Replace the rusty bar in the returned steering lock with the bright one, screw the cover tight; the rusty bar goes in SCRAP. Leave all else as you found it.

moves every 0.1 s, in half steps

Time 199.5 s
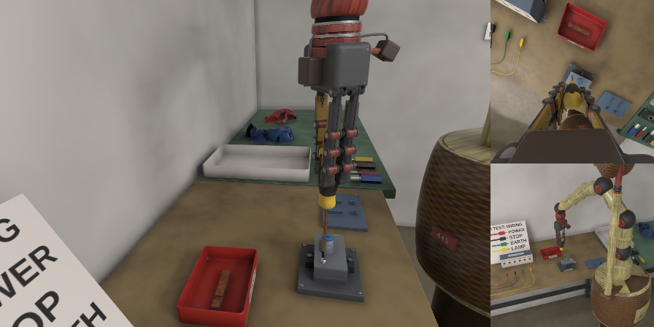C521 R531544358500600500462500592031e610413389

R504496502500384500500
R502496503500382500500
R502496503500382500500
R502498503500382500500
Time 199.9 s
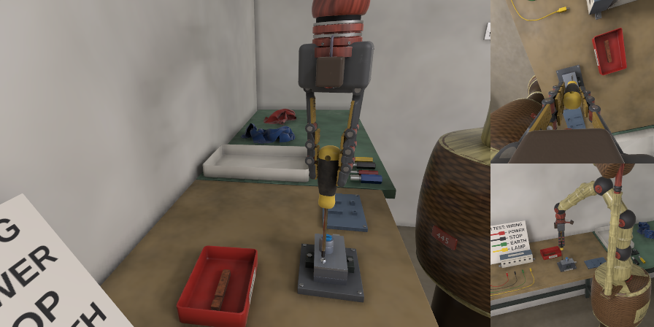C521 R531544358500600500405500531031e610413389

R502498503500382500500
R502496503500382500500
R502496503500390500500
R502504503500430500500
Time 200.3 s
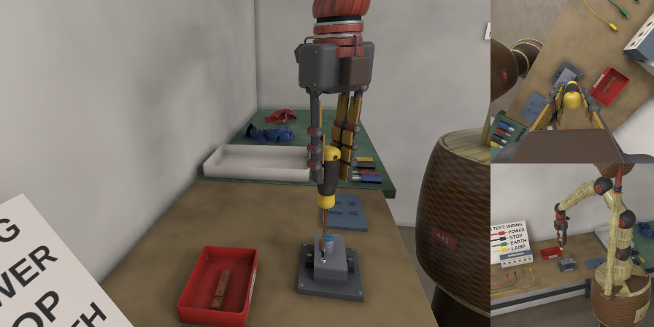C521 R531544358500600500413500450031e610413389

R502512503500474500500
R501510502
R501502502500500500500
hold
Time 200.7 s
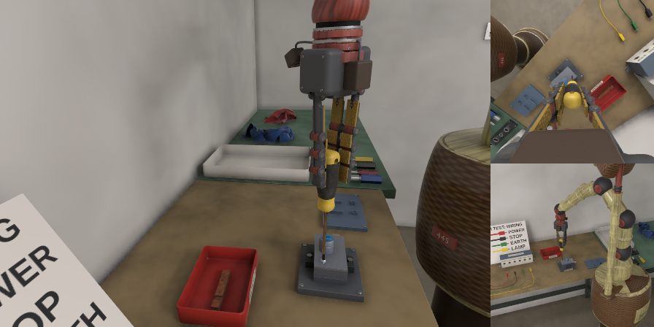C521 R531546358500600501420500440031e609414388

hold
R502502503498548501500
R501502502498596501500
R501502502498618501500
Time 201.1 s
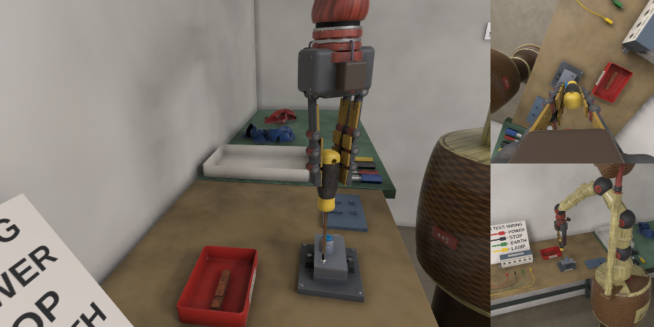C521 R531546358500600500402500479031e609414388

R501502502498620501500
R501502502499620503500
R501502502499620503500
R501502502499620503500
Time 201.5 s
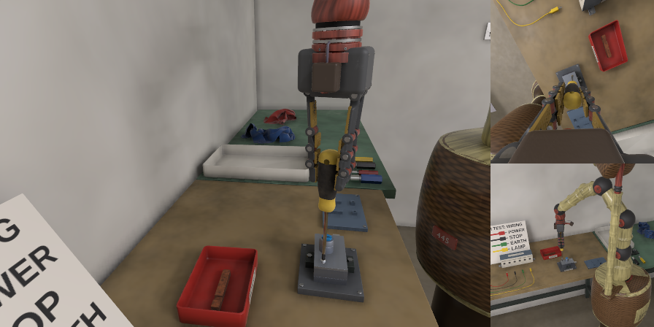C521 R531546358500600501415500552031e609414388

R500502504499620503500
R500502504499620503500
R500502504499620503500
R502502503499620503500
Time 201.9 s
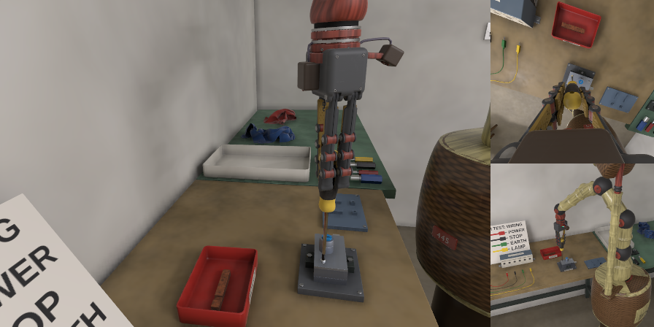C521 R531546358501600500495500600031e608414388

R502502503499620503500
R502502503499620503500
R502502503499620503500
R502502503501620502500
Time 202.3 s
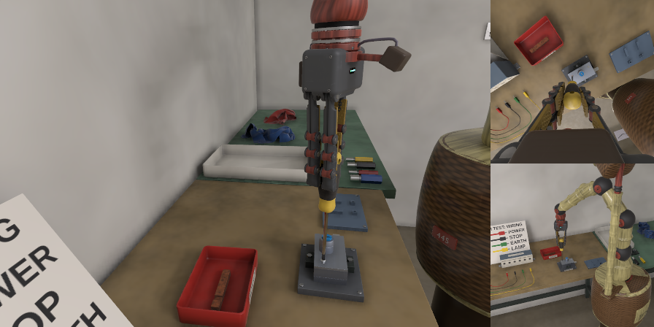C521 R531546358500600500573500569031e608414388

R502502503501620502500
R502502503501620502500
R502502503501620502500
R502502503501620502500
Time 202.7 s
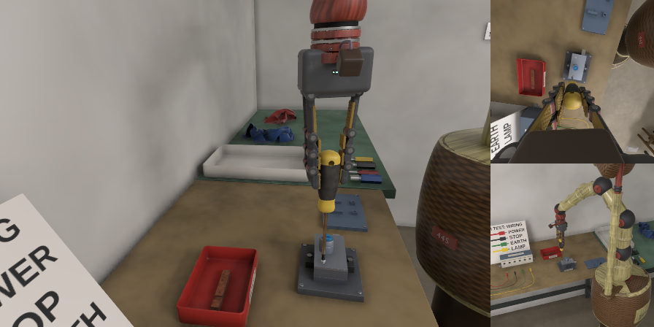C521 R531546358501600500599499490031e608414388

R502502503501620502500
R504502502501620502500
R504502502501612502500
R504494502501572502500
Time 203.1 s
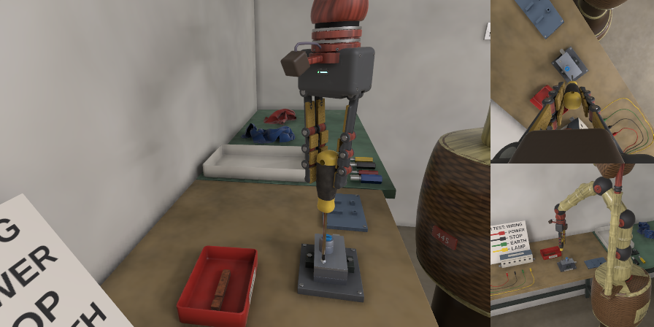C521 R531546358500600500567500426031e609414388

R502488503500520500500
R502486503500458500500
R502490503500410500500
R502494503500388500500
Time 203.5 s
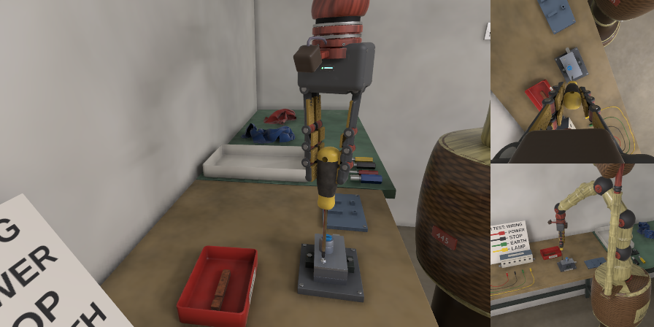C521 R531544358500600500587500450031e610413389

R501496502500384500500
R501496502499382498500
R501498502499382498500
R499496503499382498500
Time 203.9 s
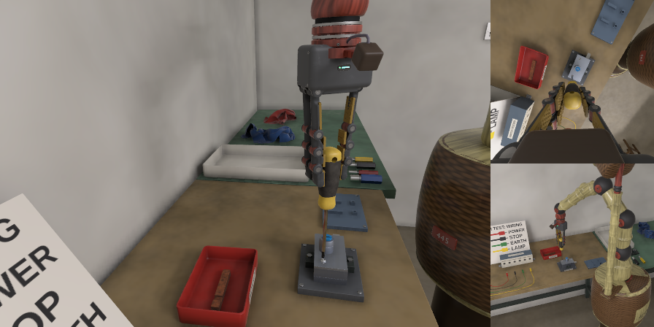C521 R531544358500600500594500533031e609413389

R502496503500382500500
R502496503500382500500
R504496502500382500500
R501496502499382498500
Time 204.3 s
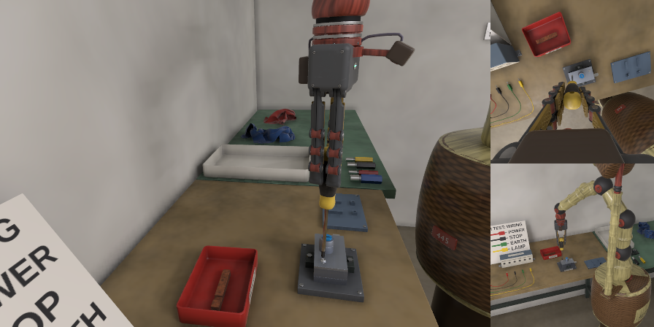C521 R531544358500600500535500593031e610413389

R501496502499384498500
R501498502500384500500
R501496502500382500500
R504496502500382500500
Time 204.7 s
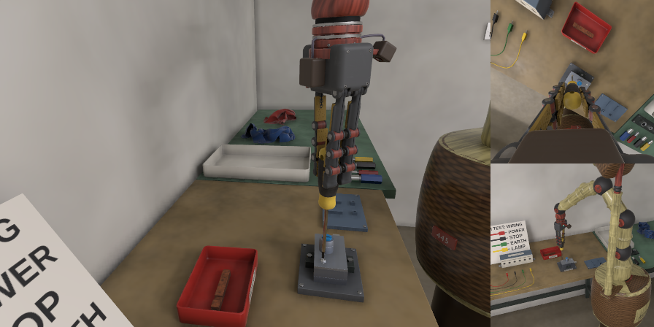C521 R531544358500600500462500593031e609413389

R502496503500382500500
R502496503500382500500
R501496502500382500500
R501496502500382500500
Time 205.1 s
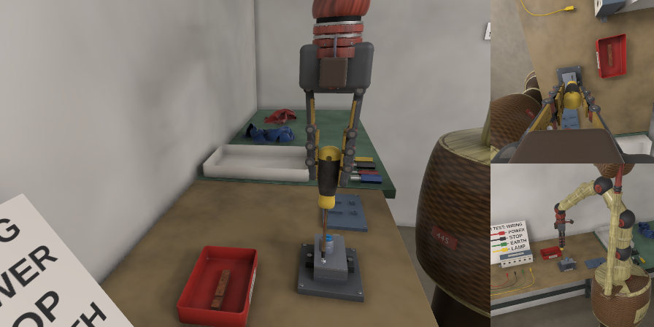C521 R531544358500600500402500521031e610413389

R502496503499382498500
R502496503499382498500
R502498503500390500500
R501506502500430500500
